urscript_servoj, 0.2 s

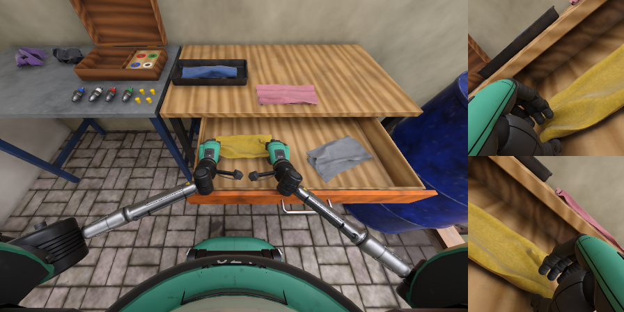R joints 8 35 -39 109 -34 -45 71, 503 -146 706, 47 0 -88, 88 1 47, 27, tips 15 26 124, 21 68 125, 4 69 125, -12 69 122, -28 71 109. L joints 28 34 -64 105 -33 -60 84, 505 72 708, 46 -1 -89, -89 0 -46, 28, tips 15 -25 125, 21 -69 125, 4 -68 125, -12 -70 121, -28 -72 109. Torso joints 221. Base. Head 0 49. Camera 141 0 1256, 54 0 -84, 0 -100 0
servoj([0.1392, 0.6045, -0.6889, 1.8948, -0.5928, -0.7937, 1.2392]) # right
rq_move(183) # right
set_thumb([0.015, 0.026, 0.124]) # right
set_index([0.021, 0.068, 0.125]) # right
set_middle([0.004, 0.069, 0.125]) # right
set_ring([-0.012, 0.069, 0.122]) # right
set_little([-0.028, 0.071, 0.109]) # right
servoj([0.4891, 0.5917, -1.1240, 1.8265, -0.5700, -1.0492, 1.4618]) # left
rq_move(179) # left
set_thumb([0.015, -0.025, 0.125]) # left
set_index([0.021, -0.069, 0.125]) # left
set_middle([0.004, -0.068, 0.125]) # left
set_ring([-0.012, -0.070, 0.121]) # left
set_little([-0.028, -0.072, 0.109]) # left
set_torso([0.221])
set_base([0.000, 0.000, 0.0000])
set_head([0.0008, 0.8517])

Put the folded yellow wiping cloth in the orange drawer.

servoj([0.1306, 0.6314, -0.7025, 1.9304, -0.5945, -0.8171, 1.2554]) # right
rq_move(158) # right
set_thumb([0.015, 0.017, 0.124]) # right
set_index([0.021, 0.070, 0.125]) # right
set_middle([0.004, 0.071, 0.125]) # right
set_ring([-0.012, 0.071, 0.122]) # right
set_little([-0.028, 0.073, 0.109]) # right
servoj([0.4773, 0.6067, -1.1238, 1.8679, -0.5697, -1.0724, 1.4526]) # left
rq_move(173) # left
set_thumb([0.015, -0.023, 0.125]) # left
set_index([0.021, -0.071, 0.125]) # left
set_middle([0.004, -0.071, 0.125]) # left
set_ring([-0.012, -0.072, 0.122]) # left
set_little([-0.028, -0.074, 0.109]) # left
set_base([0.000, 0.000, 0.0002])
